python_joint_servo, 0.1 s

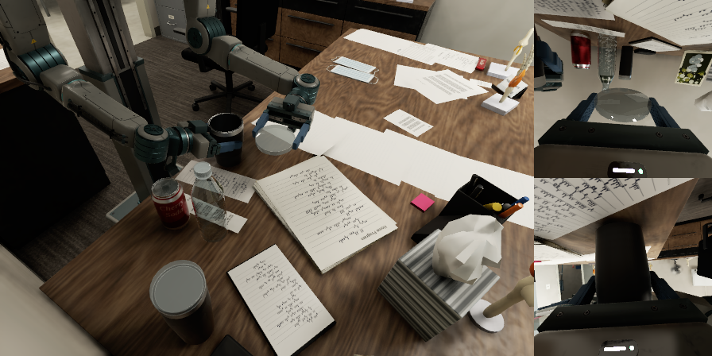R joints -20 -3 98 70 -70 -95, 361 -33 87, 29 89 -34, -95 31 0, 90. L joints 7 -9 75 77 -80 -97, 521 -45 156, 13 -99 -10, 99 13 0, 91. Torso joints 903. Camera 772 -517 566, -35 61 -72, 85 52 2
right.servo_j([-0.345, -0.055, 1.715, 1.217, -1.219, -1.665])
right.gripper.move(0.090)
left.servo_j([0.122, -0.153, 1.317, 1.343, -1.396, -1.686])
left.gripper.move(0.091)
torso.move(0.903)

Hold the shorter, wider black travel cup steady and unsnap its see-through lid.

right.servo_j([-0.419, -0.027, 1.886, 1.211, -1.141, -1.531])
right.gripper.move(0.070)
left.servo_j([0.303, -0.170, 1.078, 1.292, -1.349, -1.729])
left.gripper.move(0.070)
